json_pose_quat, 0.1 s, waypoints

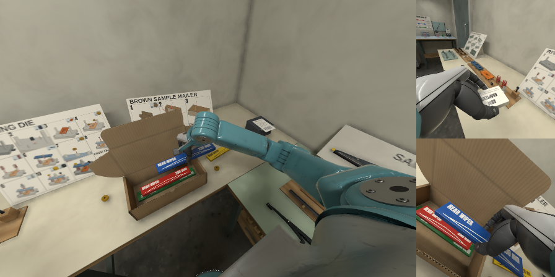R 497 -152 152, 0 10 -99, 100 0 0, 21, tips 15 22 124, 16 71 125, 6 45 63. L 438 449 196, 69 -19 -70, -26 -97 0, 29, tips 16 -16 124, 15 -75 126, 6 -45 63. Base. Head -31 42. Camera 140 -43 569, 64 -38 -67, -51 -86 0
{"right": {"position": [0.497, -0.152, 0.152], "rotation": [0.038, -0.706, -0.706, -0.035], "gripper": 0.021, "thumb": [0.015, 0.022, 0.124], "index": [0.016, 0.071, 0.125], "middle": [0.006, 0.045, 0.063]}, "left": {"position": [0.438, 0.449, 0.196], "rotation": [0.051, 0.913, -0.122, 0.385], "gripper": 0.029, "thumb": [0.016, -0.016, 0.124], "index": [0.015, -0.075, 0.126], "middle": [0.006, -0.045, 0.063]}, "base": [0.000, 0.000, 0.000], "head": [-0.540, 0.732]}

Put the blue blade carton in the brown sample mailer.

{"right": {"position": [0.501, -0.117, 0.143], "rotation": [0.036, -0.704, -0.708, -0.037], "gripper": 0.006, "thumb": [0.016, 0.041, 0.119], "index": [0.017, 0.053, 0.120], "middle": [0.007, 0.045, 0.063]}, "left": {"position": [0.438, 0.450, 0.196], "gripper": 0.014, "thumb": [0.017, -0.034, 0.121], "index": [0.017, -0.057, 0.122], "middle": [0.006, -0.044, 0.064]}, "base": [0.001, 0.000, 0.000]}
